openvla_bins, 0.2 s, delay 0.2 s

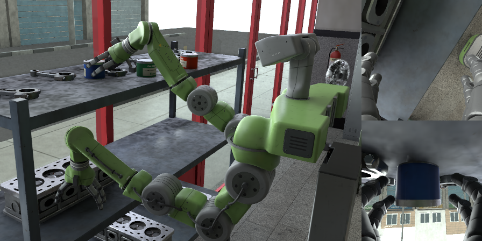R -312 -206 1472, -78 42 47, -38 29 -88, 93, tips 17 -57 146, 18 52 147, -18 52 147, -18 -53 147. L -340 269 1295, -12 84 52, 99 15 -2, 126, tips 18 74 147, 18 -74 147, -18 -74 147, -18 74 147. Camera 1861, 3 -95 -31

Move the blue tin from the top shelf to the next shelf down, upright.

128 128 128 128 128 128 157 129 130 128 128 125 128 128 125 128 128 128 128 128 128 128 128 128 128 255 128 128 128 128 128 128 128 128 128 128 128 128
